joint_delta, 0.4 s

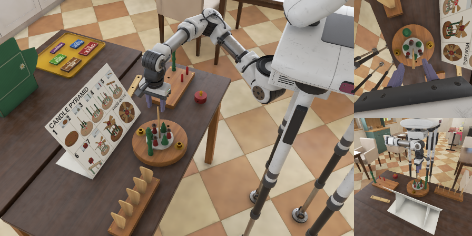R joints 30 111 -80 110 -67 91 -7, 623 219 254, 0 0 -100, 100 0 0, 47. Torso joints 598. Base. Camera 185 992 1146, 28 -62 -73, -91 -41 0

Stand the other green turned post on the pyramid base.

R648482546527505539393500 B500500500
